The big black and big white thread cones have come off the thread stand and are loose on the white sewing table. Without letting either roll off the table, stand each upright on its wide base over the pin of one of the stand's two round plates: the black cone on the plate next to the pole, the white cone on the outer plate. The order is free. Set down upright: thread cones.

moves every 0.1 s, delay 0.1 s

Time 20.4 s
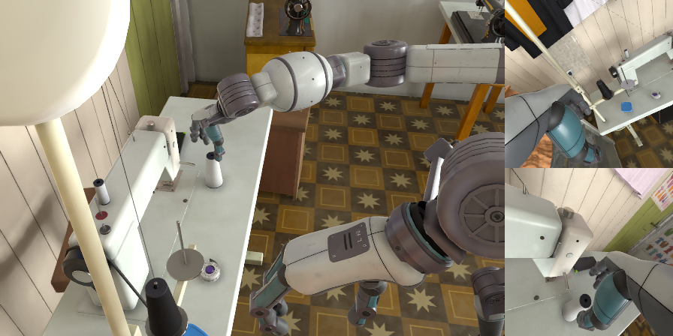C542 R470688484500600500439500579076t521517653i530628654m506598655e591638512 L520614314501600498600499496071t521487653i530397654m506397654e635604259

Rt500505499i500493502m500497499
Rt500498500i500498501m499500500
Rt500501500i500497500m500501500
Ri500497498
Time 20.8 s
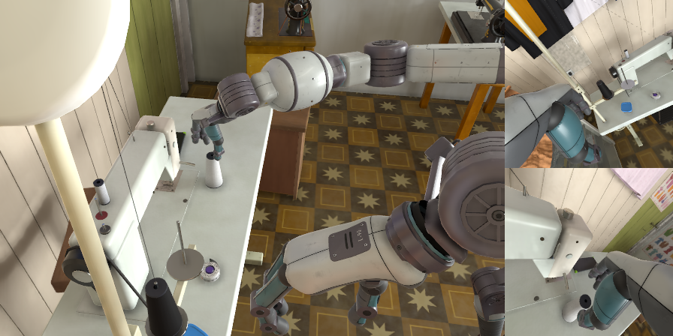C542 R470688484500600500439500579071t521518653i529622656m506596654e591638512 L520614314501600498600499496071t521487653i530397654m506397654e635604259

Ri500495499
Ri500496498
Ri500495499
Ri500493500
Ri500491500
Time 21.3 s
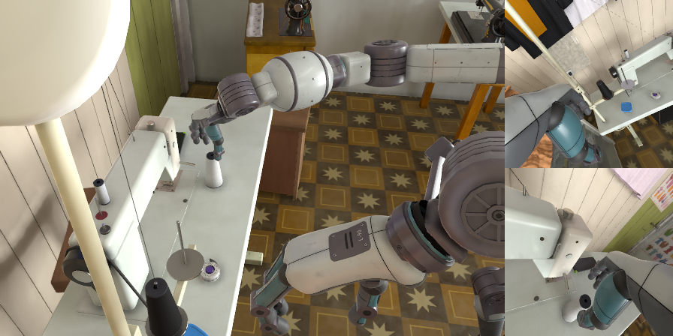C542 R470688484500600500439500579068t521518653i529615655m506598654e591638512 L520614314501600498600499496071t521487653i530397654m506397654e635604259

Ri500490500
Ri500489500
Rt500502500i500499500m500498500
Rt501514499i500495500m500495499
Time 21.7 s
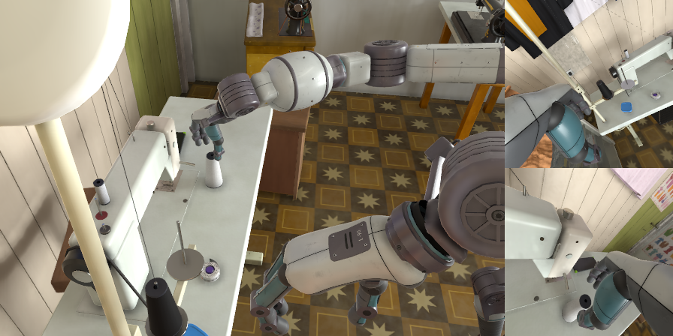C542 R470688484500600500439500579062t521519653i529603655m506598654e591638512 L520614314501600498600499496071t521487653i530397654m506397654e635604259

R500501500t499500500i500498500m499500500
R500505500t500497500i500495500m500502500
R501511501t499494501i500501500
R501521501t500498500i501500500m500501500
